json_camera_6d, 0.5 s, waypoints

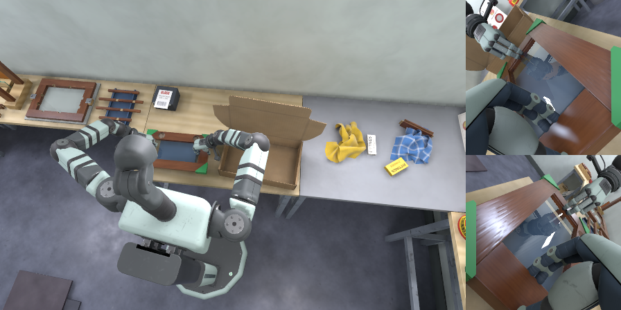R -162 -15 1454, -6 38 93, -99 -14 -1, 39, tips 13 -4 105, 21 48 106, 7 48 105, -9 35 49. L -414 -38 1474, 13 38 92, -99 -6 16, 39, tips 13 6 104, 21 -46 106, 5 -46 105, -9 -34 50. Base. Camera 1397, -4 -38 -92
{"right": {"position": [-0.162, -0.015, 1.454], "rotation": [-0.123, 0.917, -0.379, -0.991, -0.135, -0.006], "gripper": 0.039, "thumb": [0.013, -0.004, 0.105], "index": [0.021, 0.048, 0.106], "middle": [0.007, 0.048, 0.105], "ring": [-0.009, 0.035, 0.049]}, "left": {"position": [-0.414, -0.038, 1.474], "rotation": [-0.112, 0.924, -0.367, -0.986, -0.056, 0.160], "gripper": 0.039, "thumb": [0.013, 0.006, 0.104], "index": [0.021, -0.046, 0.106], "middle": [0.005, -0.046, 0.105], "ring": [-0.009, -0.034, 0.050]}, "base": [0.000, 0.000, 0.000]}

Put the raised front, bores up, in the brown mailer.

{"right": {"position": [-0.162, 0.005, 1.386], "rotation": [-0.116, 0.918, -0.379, -0.992, -0.129, -0.009], "gripper": 0.024, "thumb": [0.015, 0.035, 0.102], "index": [0.016, 0.030, 0.097], "middle": [0.004, 0.032, 0.096], "ring": [-0.008, 0.035, 0.048]}, "left": {"position": [-0.413, -0.018, 1.408], "rotation": [-0.113, 0.925, -0.364, -0.985, -0.057, 0.161], "gripper": 0.024, "thumb": [0.014, -0.034, 0.103], "index": [0.015, -0.026, 0.096], "middle": [0.004, -0.029, 0.095], "ring": [-0.009, -0.035, 0.048]}, "base": [0.000, 0.000, 0.000]}
